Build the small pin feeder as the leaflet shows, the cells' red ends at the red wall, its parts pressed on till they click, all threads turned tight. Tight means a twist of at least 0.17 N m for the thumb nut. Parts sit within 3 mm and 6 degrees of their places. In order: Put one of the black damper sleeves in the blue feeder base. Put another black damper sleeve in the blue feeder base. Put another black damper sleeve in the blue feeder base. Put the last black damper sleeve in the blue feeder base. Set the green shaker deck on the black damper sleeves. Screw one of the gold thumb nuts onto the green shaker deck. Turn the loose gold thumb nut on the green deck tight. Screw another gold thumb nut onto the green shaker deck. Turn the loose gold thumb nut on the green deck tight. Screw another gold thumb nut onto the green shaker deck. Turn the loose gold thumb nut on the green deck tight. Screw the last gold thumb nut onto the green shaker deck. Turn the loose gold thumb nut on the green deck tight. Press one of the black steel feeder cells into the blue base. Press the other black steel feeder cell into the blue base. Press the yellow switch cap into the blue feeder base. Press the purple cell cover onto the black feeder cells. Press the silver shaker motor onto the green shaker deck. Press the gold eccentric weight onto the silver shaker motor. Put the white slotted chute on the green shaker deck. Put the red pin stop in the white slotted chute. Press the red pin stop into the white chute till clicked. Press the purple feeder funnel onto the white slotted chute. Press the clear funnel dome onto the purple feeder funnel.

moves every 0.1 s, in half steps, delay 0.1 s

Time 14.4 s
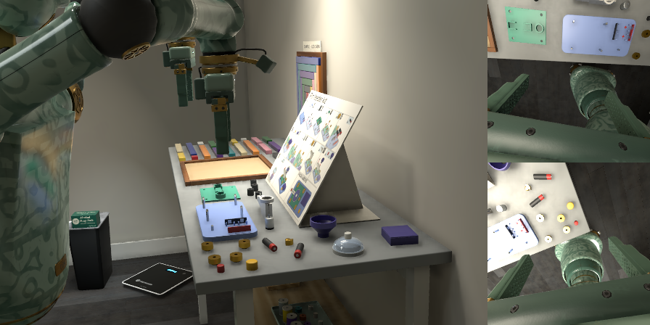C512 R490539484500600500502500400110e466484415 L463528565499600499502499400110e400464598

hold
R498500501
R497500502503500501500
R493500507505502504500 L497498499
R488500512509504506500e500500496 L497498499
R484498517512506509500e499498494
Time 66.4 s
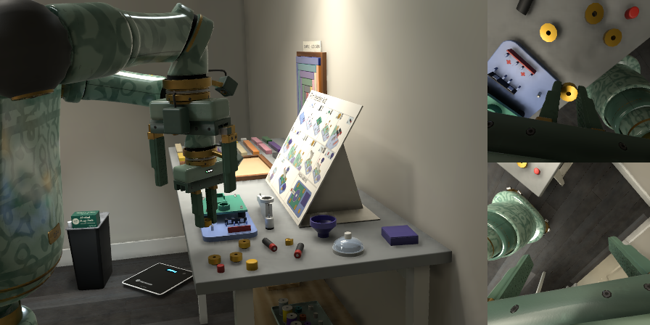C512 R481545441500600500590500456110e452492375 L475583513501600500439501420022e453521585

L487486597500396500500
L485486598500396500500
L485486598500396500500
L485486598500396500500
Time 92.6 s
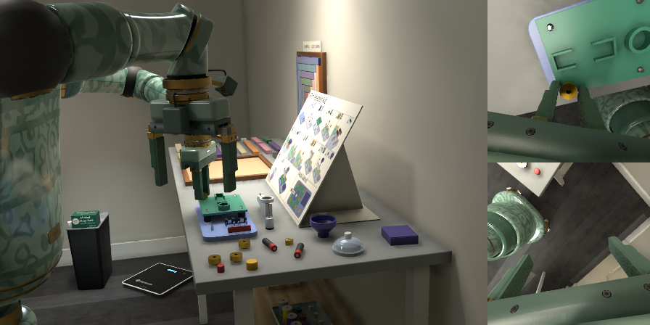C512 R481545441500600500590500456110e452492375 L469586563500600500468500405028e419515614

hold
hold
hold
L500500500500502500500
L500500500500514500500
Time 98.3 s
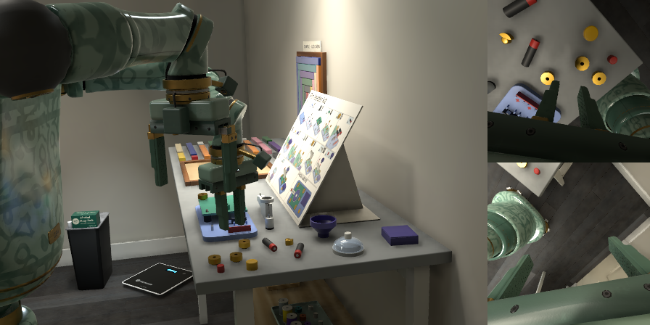C512 R481545441500600500590500456110e452492375 L491583493500600501434501425028e465509559

L509516469497446499500
L504510484500470500500
L501502495500488500500
L500500500
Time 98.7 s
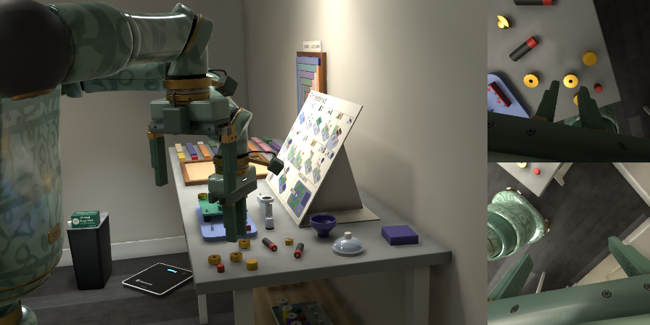C512 R481545441500600500590500456110e452492375 L492585489500600501457501410028e466509553

L500500500
hold
hold
L497510499500500500511
L495522499
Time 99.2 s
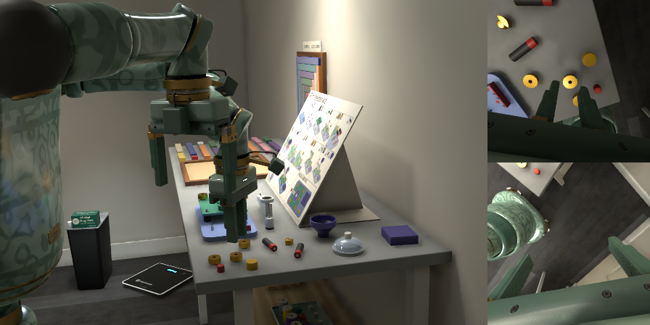C512 R481545441500600500590500456110e452492375 L492586489500600500457500410039e466510553

L496532498
L497536499
L497534499
L497524499
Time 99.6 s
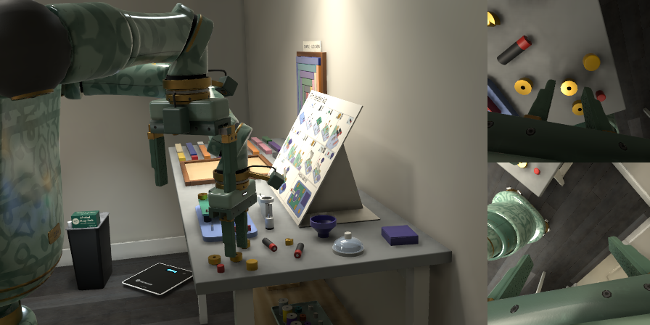C512 R481545441500600500590500456110e452492375 L492594488500600500457500410039e466515552

L497512499
L500502500
hold
hold
L500498500500500500461
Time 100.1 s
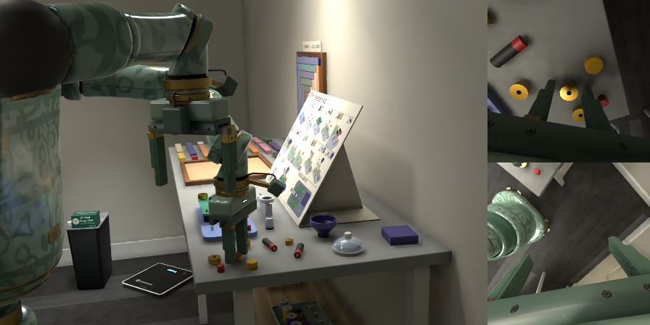C512 R481545441500600500590500456110e452492375 L492596488500600500457500410039e466516552

hold
hold
L497500499
L497496499
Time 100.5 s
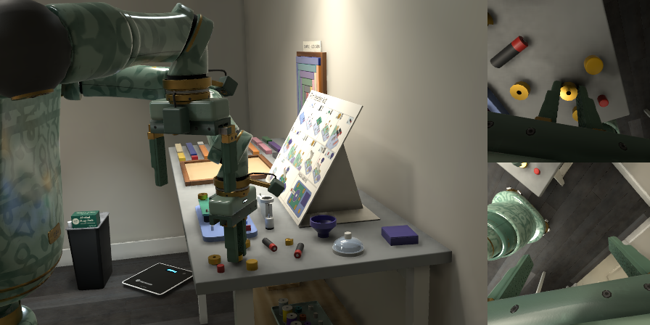C512 R481545441500600500590500456110e452492375 L492595488500600500457500410023e466516552

L498480501
L500460504500498500500
L498444524500484500500e499452529
L496440551500464500500
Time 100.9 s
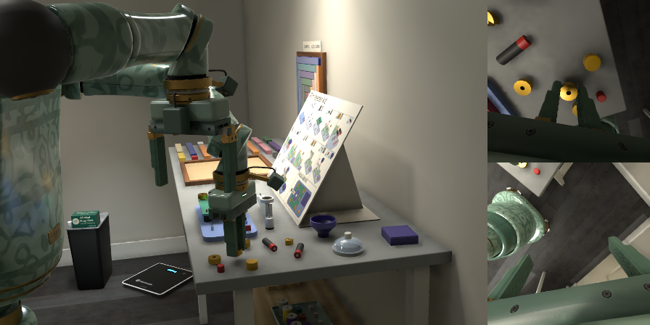C512 R481545441500600500590500456110e452492375 L492590489500600500459500409023e466510555

L494456579500446500500
L493478600500434500500
L494488609500428500500
L492488610501426502500
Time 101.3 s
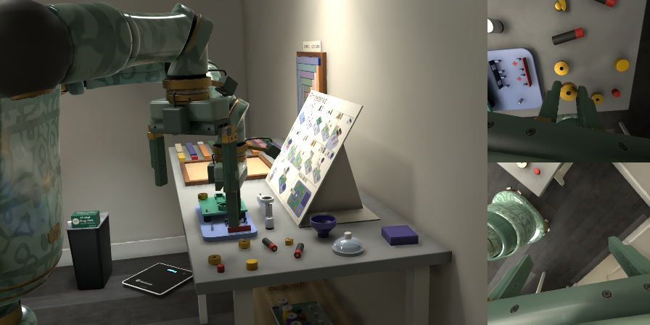C512 R481545441500600500590500456110e452492375 L491582507501600500500500400023e461502572

L491488608501426502500
L491488608500426500500
L492488610500426500500
L492488610500428500500
